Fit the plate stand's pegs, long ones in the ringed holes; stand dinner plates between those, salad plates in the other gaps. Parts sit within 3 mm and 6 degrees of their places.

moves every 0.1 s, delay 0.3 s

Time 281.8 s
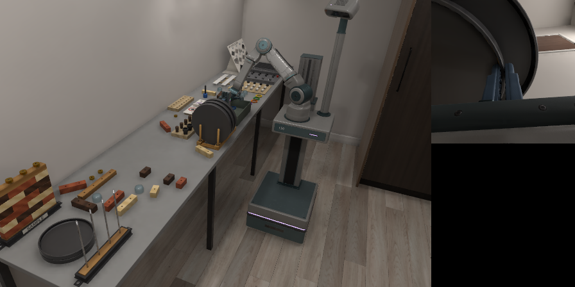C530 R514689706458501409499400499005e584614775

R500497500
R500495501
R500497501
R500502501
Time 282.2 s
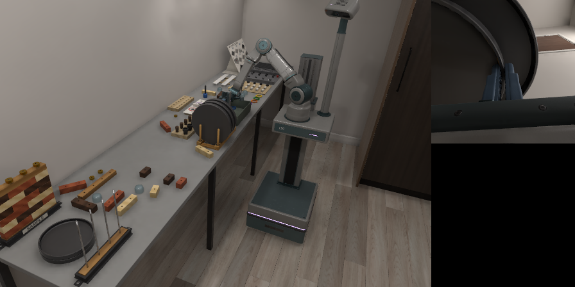C530 R514689706458501409499400499005e584614775

hold
R500501500
hold
hold
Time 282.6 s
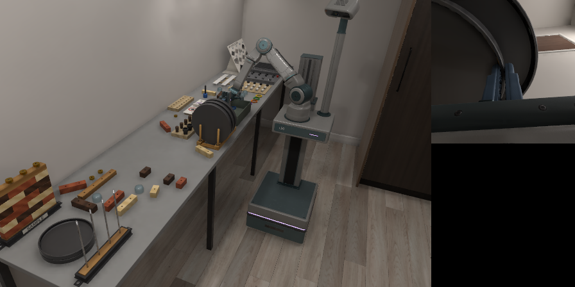C530 R514689706458501409499400499005e584614775

R499501499
R499501498501500500500
hold
R499501499501500500523
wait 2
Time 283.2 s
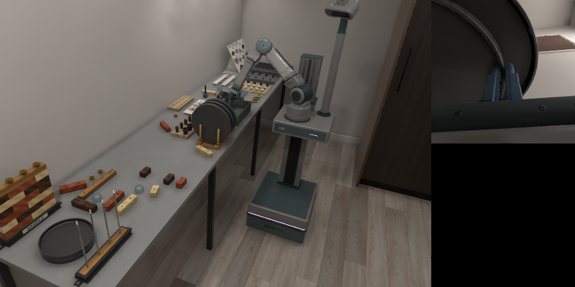C530 R514689706458502409499400498005e584614775

hold
R500500500500500499500
R500501500504500498500
R500502499509500497500
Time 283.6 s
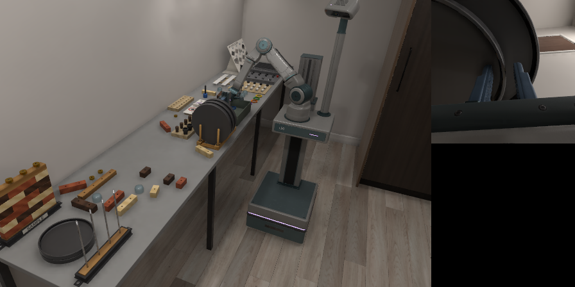C530 R514689706458503409499400497028e584614775

R500502497513500495500
R499502497515500494500
R499502497516500493500
R500503498516500493500
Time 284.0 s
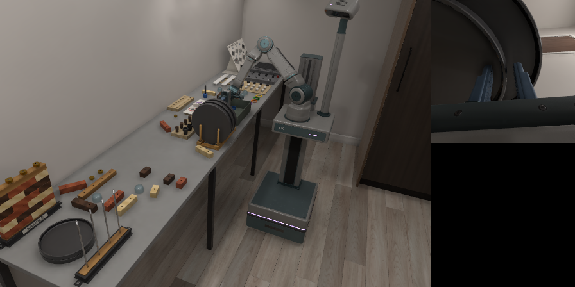C530 R514690705458514410494401487028e586609770

R500503498516500493500
R500503499517500493500
R499503499517500494500
R500502499516500494500
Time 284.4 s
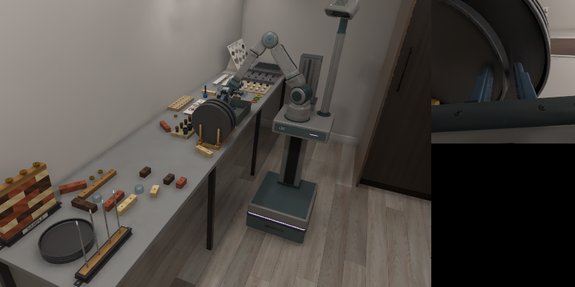C530 R513691704461539416484408465028e591599759

R500502500514500494500
R500501501512500495500
R501501502508500497500
R501501502
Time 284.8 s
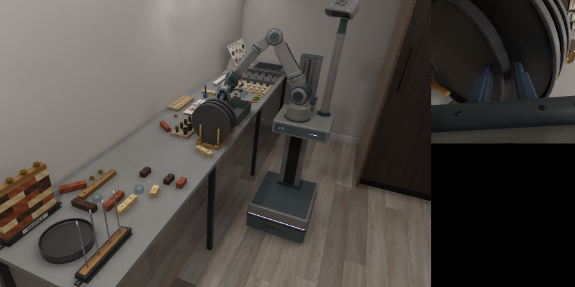C530 R513692704466560428476420445028e595593749

R501501501501500499500
hold
hold
hold
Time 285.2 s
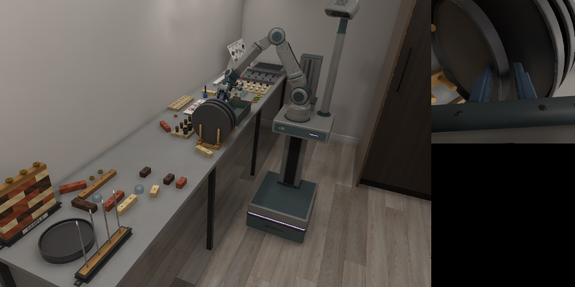C530 R514692705468566432473425440028e596592746

hold
hold
hold
R503491508
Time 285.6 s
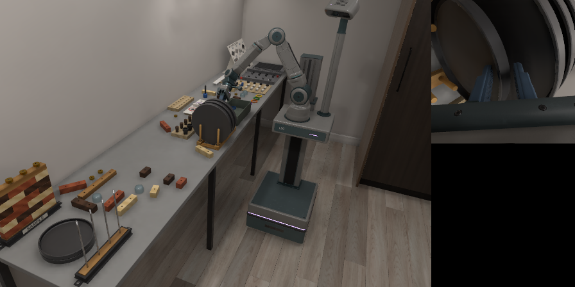C530 R514692705468566432473425439028e596592746

R506483515
R507480516498500502500
R505482511495500502500
R502486505490499504500
R501489501486499505500
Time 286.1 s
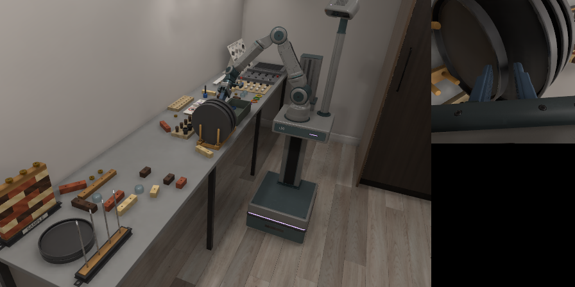C530 R516687710467565432474424440028e600590746

R500490499483499506500e494509522
R499489499483499507500
R499489499483500507500
R499489499483500507500
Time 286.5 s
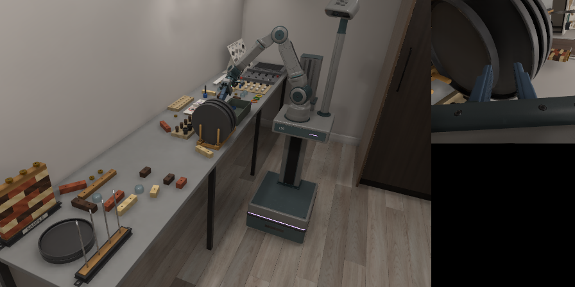C530 R516682711464549421480413455028e600591751

R500489499483499507500
R500490500483499506500
R499491499483500506500
R499492498485500506508
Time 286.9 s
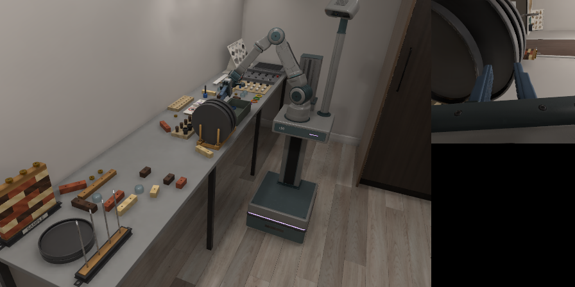C530 R516677710460525412491403477028e597596760

R498495495489500504500
R497499491493500502500
R495504486
R494507485
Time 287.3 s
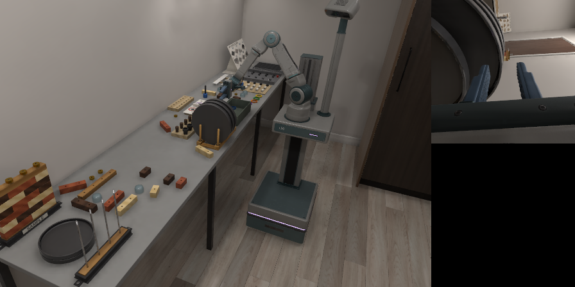C530 R515674709459503409499400497036e593602767

R496505490
hold
hold
hold
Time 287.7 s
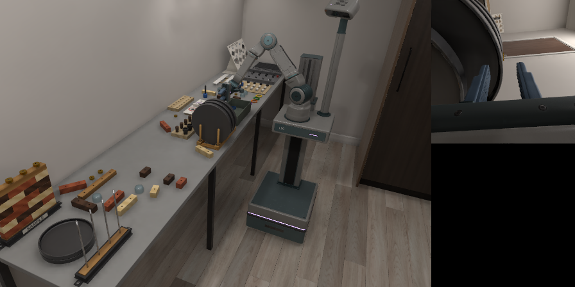C530 R513676704460500409500400500036e589605767

R498500494500500501482
R496500489
R495500488
R496500490e497502500
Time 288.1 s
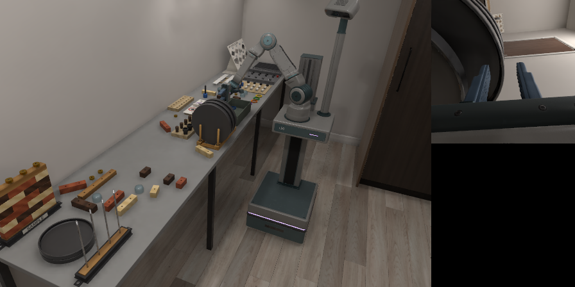C530 R513676703459500409500400500023e588605767

R497500492
R497500494
hold
hold
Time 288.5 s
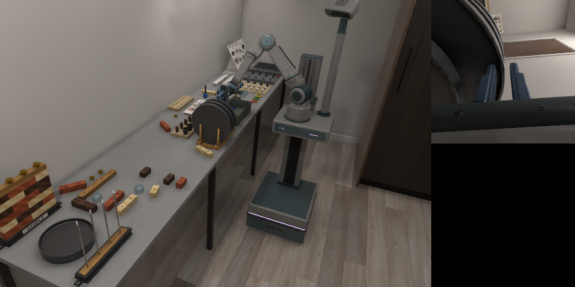C530 R511676699459500409500400500018e587606766

R500500500500500500482
hold
hold
hold
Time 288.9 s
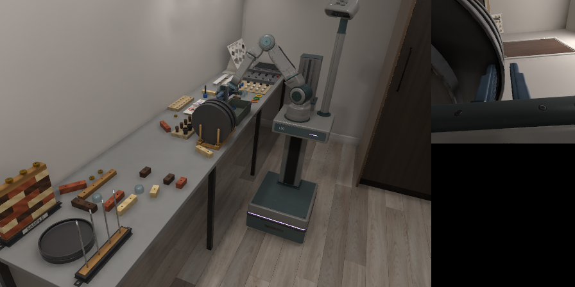C530 R510676698460500409500400500015e586606766

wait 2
R500495500
R500491500
hold
R501495500
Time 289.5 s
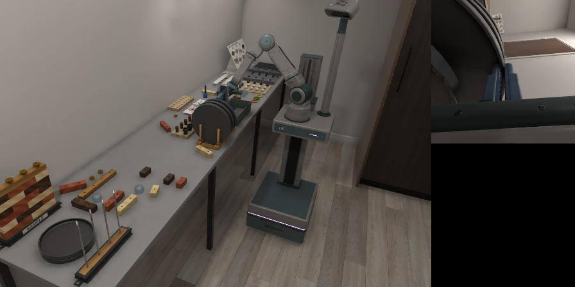C530 R510676698460501409500400500004e586606765

R500497500
hold
hold
R501498500
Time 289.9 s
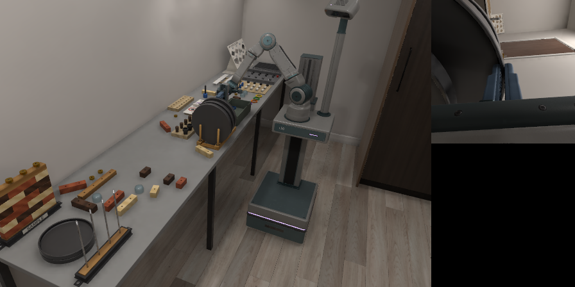C530 R510674698459501409500400499004e588604765

hold
R502497500
hold
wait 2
R500502499
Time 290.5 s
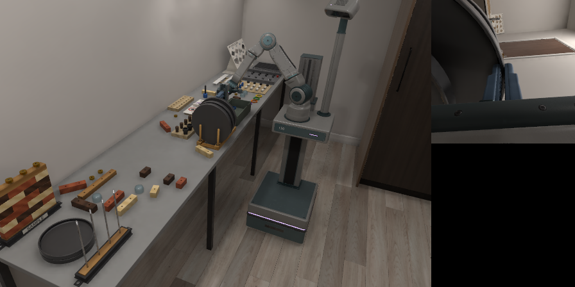C530 R511674698459501409500400499004e588604764

R499504497
R499506497
R500505499
R501503500
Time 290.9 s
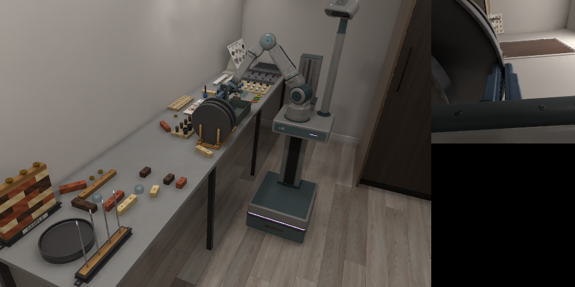C530 R510675697459500409500400499004e587605765

hold
hold
hold
R499501498500500499500
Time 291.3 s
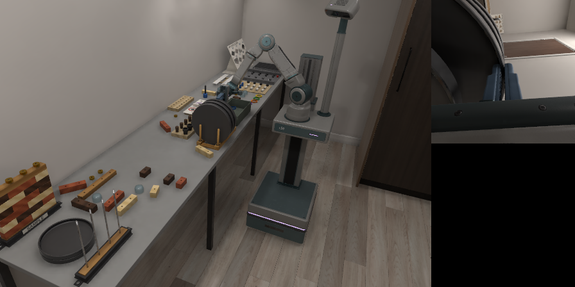C530 R511676697460500409501400500004e586606765

R498501496501500499500
R498501497501500499500
R499502498501500499524
hold
hold
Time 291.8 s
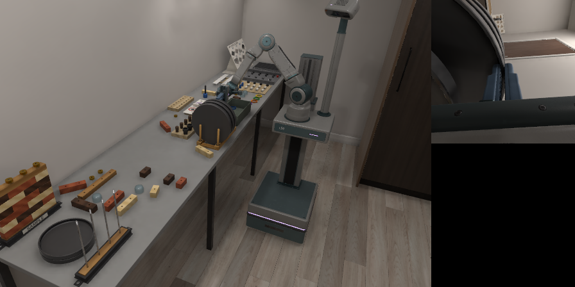C530 R510676696460502408500400498004e586606764

hold
R500499500501500500500
R500500500504500498500
R500501499508500497500
R500502498512500495500
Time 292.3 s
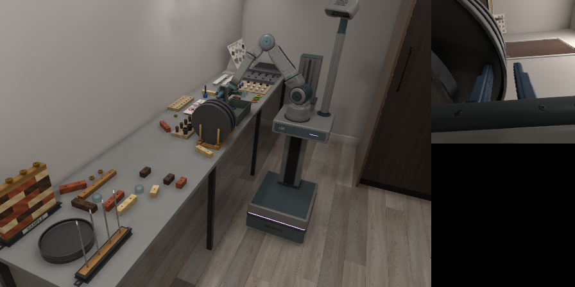C530 R510677696460502409499400498028e586605764

R499503497515500494500
R499503497517500493500
R499502498517500493500
R500502498516500493500
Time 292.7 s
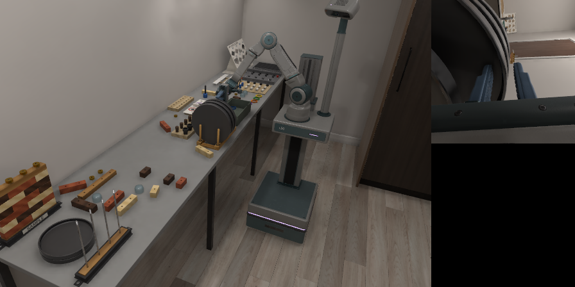C530 R510677696460517410493401485028e590599758

R500503498516500494500
R500503499517500494500
R500503500516500493500
R500502500514500494500
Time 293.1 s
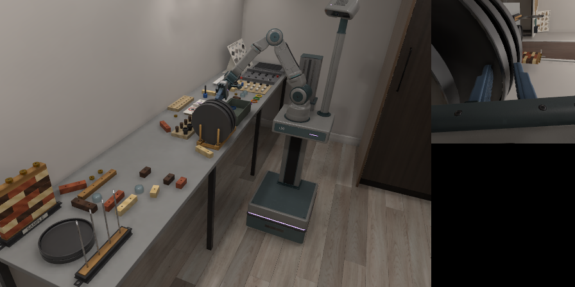C530 R510678695463541417483409462028e595593748

R500502501512500496500
R500501501508500497500
R501501502504500498500
hold
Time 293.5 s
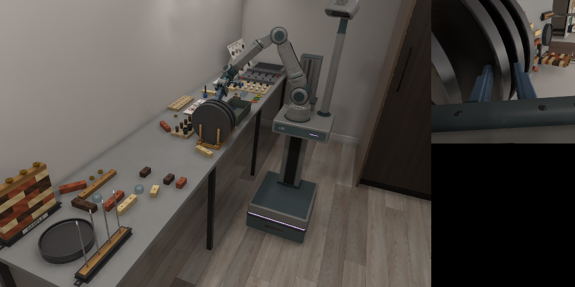C530 R509679695468561428475421444028e598590741

hold
hold
hold
hold
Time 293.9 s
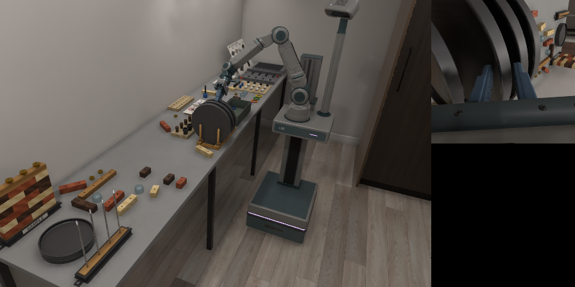C530 R510680695470566431474425440028e599589740

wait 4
R503491508
R506482516501500500500
R509475522
R510473523
R511469528
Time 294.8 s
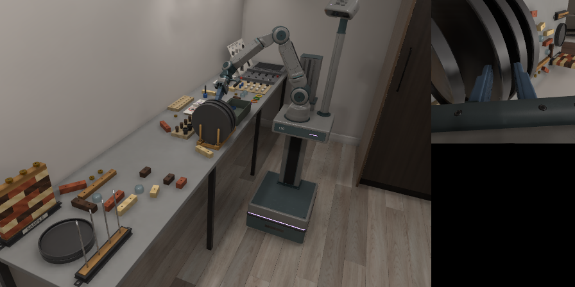C530 R511676698470566431473425439028e602588740

R512466531
R511469527
R508477520
R504488510
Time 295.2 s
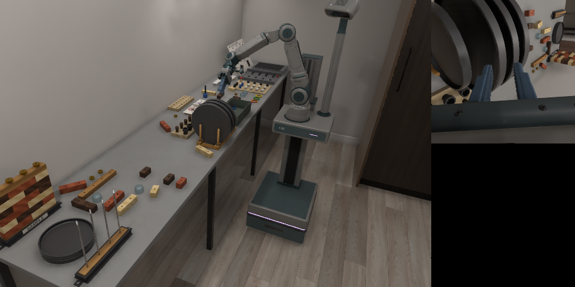C530 R516663710470566432474425439028e611584738

hold
R500500500
hold
hold
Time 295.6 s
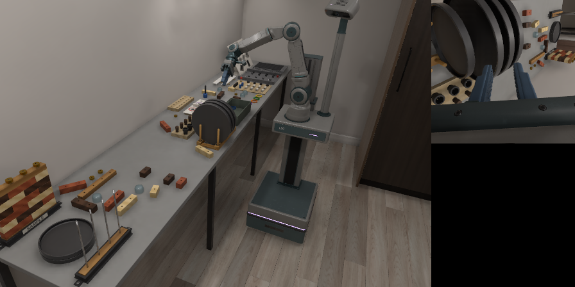C530 R518657715470566432474425439028e615582738

B502500500
B505500500
B510500500
B514500500
B518500500
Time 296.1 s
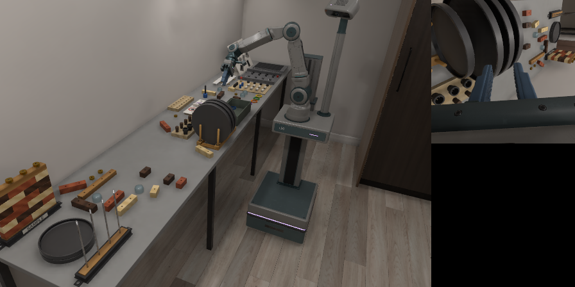C530 R518657714470566431474425439028e615583737

B522500500
B526500500
B530500500
B533500500
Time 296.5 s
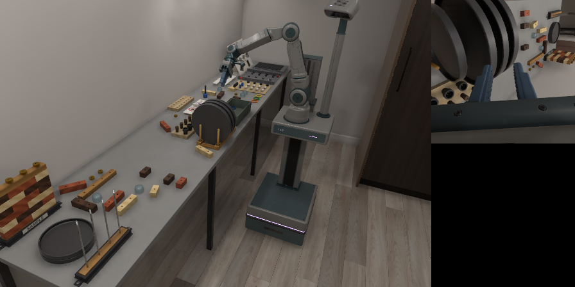C530 R515657708470566431474425439028e612583731

B537500500
B540500500
B544500500
B547500500
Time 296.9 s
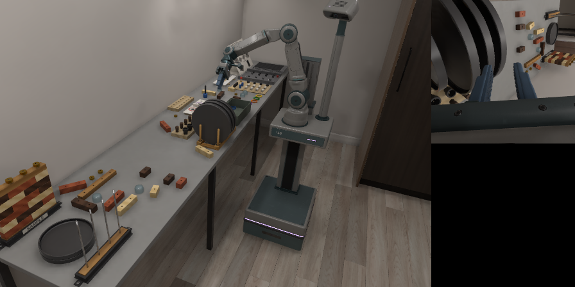C530 R509657695470566431474425439028e606583718

B551500500
B554500499
B557500499
B559500500
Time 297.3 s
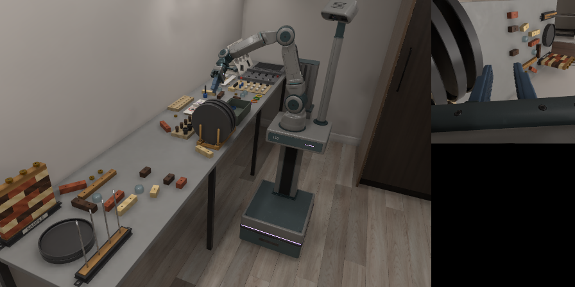C530 R501657677470566431474425439028e598583700

B562500500
B564500500
B566500500
B568500500
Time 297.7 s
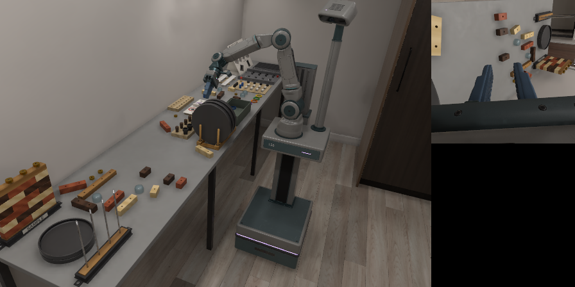C530 R491657655470566431473425439028e588583678

B571500500
B573500500
B574500500
B575500499
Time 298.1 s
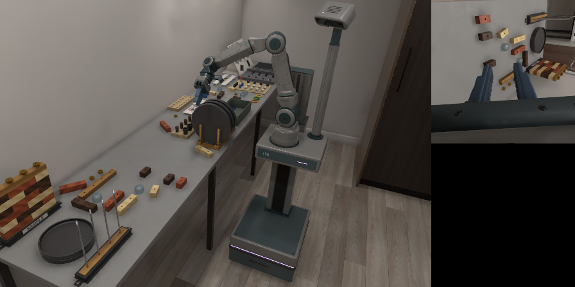C530 R479657629470566431473425439028e576583651

B576500499
B577500499
B578500500
B578500500
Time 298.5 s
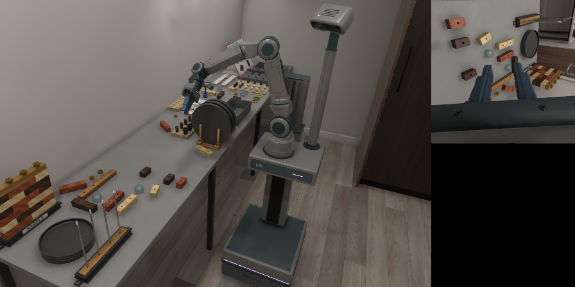C530 R466657600470566432473425439028e562583622

B578500500
B578500500
B578500500
B578500500
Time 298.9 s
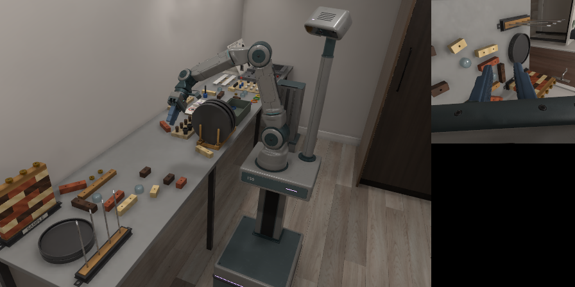C530 R452657570470566432473425439028e549583592

B577500500
B577500500
B575500500
B574500499
